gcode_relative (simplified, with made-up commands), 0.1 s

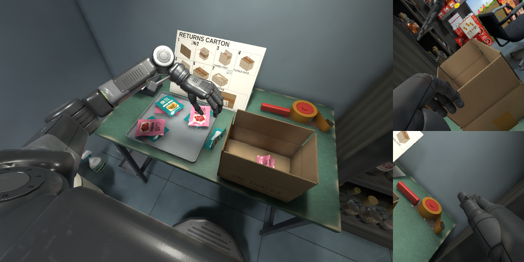R 426 -362 1041, 27 7 -96, 93 25 28, 30, tips 56 104 75, 27 144 97, 4 154 102, -17 145 98, -40 123 85. L 453 147 957, -3 -37 -93, 8 93 -37, 41, tips 15 -19 124, 21 -75 125, 4 -75 126, -12 -76 122, -28 -78 109. Base. Head 22 53. Camera 70 28 1400, 54 23 -81, 38 -92 -1

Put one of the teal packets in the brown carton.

T1 G91 G1 X0.0 Y0.0 Z0.0 A0.0 B0.0 C0.0 S29.7
T2 G91 G1 X3.4 Y-1.3 Z-22.7 A-1.6 B-0.4 C-0.3 S41.9
